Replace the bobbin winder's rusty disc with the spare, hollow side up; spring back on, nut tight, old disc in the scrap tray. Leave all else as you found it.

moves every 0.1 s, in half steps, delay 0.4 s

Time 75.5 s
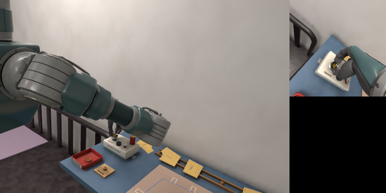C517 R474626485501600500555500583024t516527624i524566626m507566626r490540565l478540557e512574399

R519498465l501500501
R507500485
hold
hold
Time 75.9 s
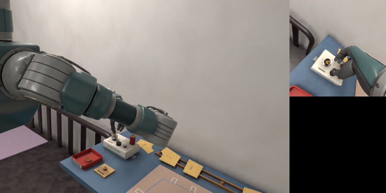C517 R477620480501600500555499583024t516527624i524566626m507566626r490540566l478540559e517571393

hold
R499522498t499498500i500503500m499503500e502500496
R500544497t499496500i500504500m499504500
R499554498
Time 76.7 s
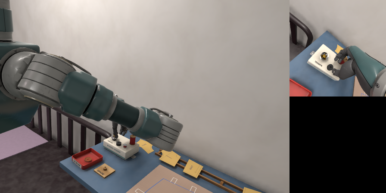C517 R481624474501600500555500583028t515525624i524568626m506569626r490540566l479539560e519571388

R497504500
hold
hold
Rt500503500i500495500m500497500
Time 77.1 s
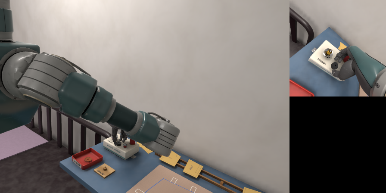C517 R481633474500600500555500584032t515523624i524570626m506570626r490540566l479539560e517575387

Rt500505500i500493500m500494500
Rt500505500i500493500
Rt500504500i500493499m500494499
Rt500504500i500493499m500494499
Rt500499500i499498500
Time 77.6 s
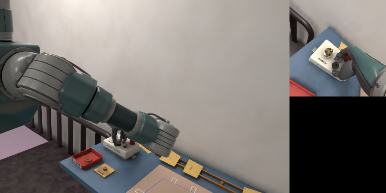C517 R481634474501600500555500583031t515524624i524569626m506570626r490540566l479539560e517575387

Rt500504499i499498500m500499500
Rt501509498i499497499m500499499r500500498l500500498
Rt501514496i499495498m500497498r500500497
Rl501500497
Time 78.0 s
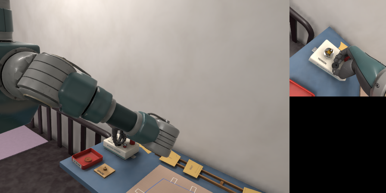C517 R481634474501600500555500583020t515528624i524562626m506564625r490540566l479539560e517575387

R499496498t501512497i499493498m500494498r500500497
R499484498i499492498r500500497l501501498
R497466500l500500498
R497446500r500500497l500500498
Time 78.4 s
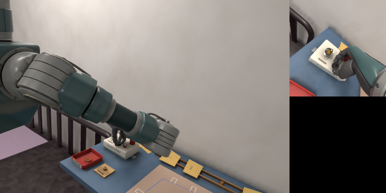C517 R481633474501600500555500583019t515529624i524561626m506563625r490540565l479539558e517575387

R494434502e513470508
R485440517i499494498r500501497l500501498
R475458534
R469478543
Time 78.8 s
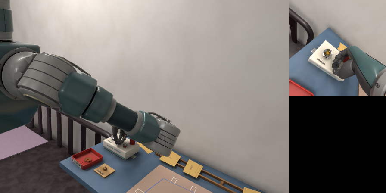C517 R481630474501600500555499583018t515529624i524561626m506563625r490540562l479540555e518574387

R470492541t502512497r500501498l500501498
R476504529
R484510519501498502500
R491508508i498494498r500501499
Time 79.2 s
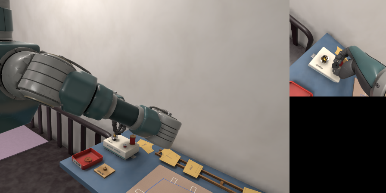C517 R479619477501600500555499583018t515529624i524560626m506562625r490541559l478541553e518570392

hold
R497500500
hold
hold
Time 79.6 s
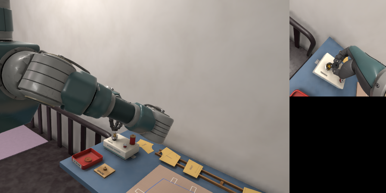C517 R474619485500600500555500584018t515529624i525560626m506562625r490541557l478542551e514572399

hold
R497502500
R496506501
R496508501499502498500
R496506501
R496506501
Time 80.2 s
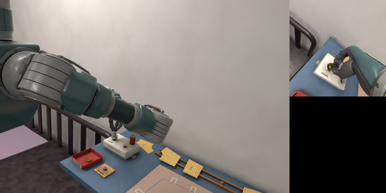C517 R474620485500600500554500584018t515529624i524561626m506562625r490542556l478542551e513572399

R497506500
hold
R499504498
hold
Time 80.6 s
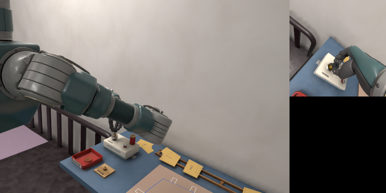C517 R474621485500600500555500583018t515529624i524561626m506562625r490542556l478542551e513573400

R496504498
R496504498
R497504500
R497504500
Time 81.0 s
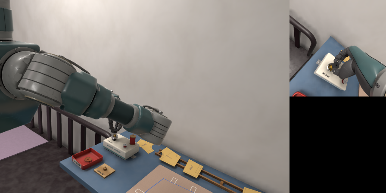C517 R474622485500600500555500583018t515529624i524561626m506562625r490542556l478542551e512573399

hold
R497504500
hold
hold
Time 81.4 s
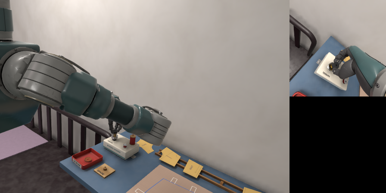C517 R474623485500600500555500583018t515529624i524561626m506562625r490542556l478542551e512573399

R497500500
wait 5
R499500498500514500500
R499500498500534500500
R499500498502566499500
R499500498502592499500t500512497r499501499e437532553
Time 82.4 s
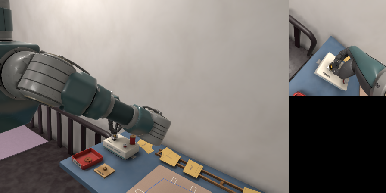C517 R474623485500600500555500583018t515529624i524560626m506562625r490542556l478542551e512574399

R499500498500604500500
R499500498499600498500e430516561
R498500497499564498500
R498500497500524497500
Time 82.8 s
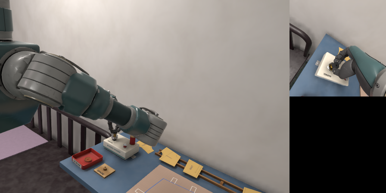C517 R474623485500600500574500567018t515529624i524561626m506562625r490542556l478542551e507577403

hold
R498500497500500500500
hold
Rt501509498i500496499m500496499
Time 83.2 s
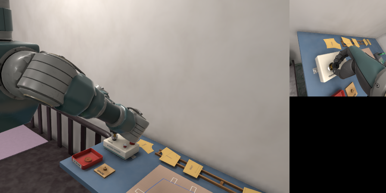C517 R474623485500600500600500509018t513529624i524560625m506563625r489543556l478542551e495581414

R498500497500494500500t500503500i500499500m500499500
R498502497500490500500t500499500i500501500m500501500
R498504497500484500500t500499500i499501500m500501500e514492495
R498504497500478500500t499498500i499502500m500502500
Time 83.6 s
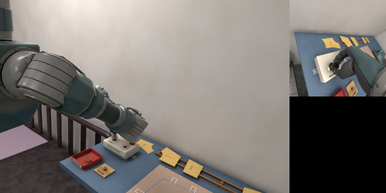C517 R474623485500600501600500507018t514529624i524560626m506562625r489543556l478542551e494581414

R497502500500464500500t499498500i500502500m500503500
R497500500500450500500t500495500i500507500m500506500r500499501l500499501
R497500500500434500500t500495500i500509500m500506500r500499502l500500503
R497500500500424500500t501497500i500506500r500498506l500499503e555472457
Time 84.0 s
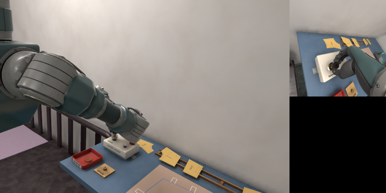C517 R474624485500600501599500511020t515527625i524562626m506563626r489543556l478542551e496581413

R497500500500418500500t501500500r500499504l501498506
R497498500500424500500
R497498500500452500500r501498503l501500503
R497500500500482500500r501498503l501500502
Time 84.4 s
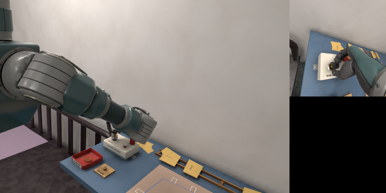C517 R474624485500600500589500546031t514523625i524568626m506569626r490542557l478541552e503578408

R496500501r500499503
Rr500500502
R497498502l500500501
R496498515r500501501
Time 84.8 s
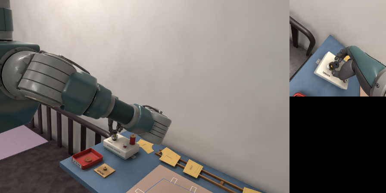C517 R474624485500600500558500581034t515522625i524571626m506571626r490541561l478539557e512573399

R495498531r500501501
R497498534e492492523
R503498529
R512498521t500506499
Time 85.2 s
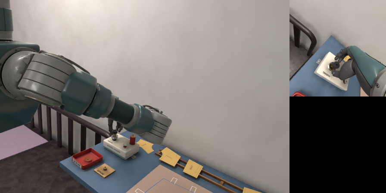C517 R474624485500600500555500583033t515523625i524571626m506571626r490539564l479539559e513573399

R519498513t499507499
R525500504t497508499
R528500495502500499500t496507499
R527500483t493506499
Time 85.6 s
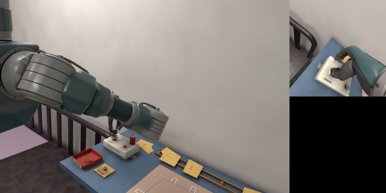C517 R473624491500600500555500584038t516518625i524571626m506571626r490540566l479539559e510572404

R523500477t490502499
R509502472t490496500
R497504471t493493501
R484502477t496491501
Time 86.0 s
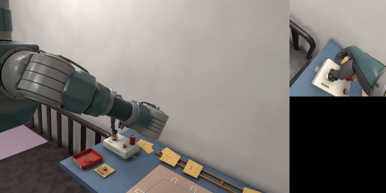C517 R476624494500600500555500583034t522522625i524571626m506571626r490540566l479539559e511571403

R478502486t499491501
R476500497t501494501
R475500503t503495501
R475498510t505497501
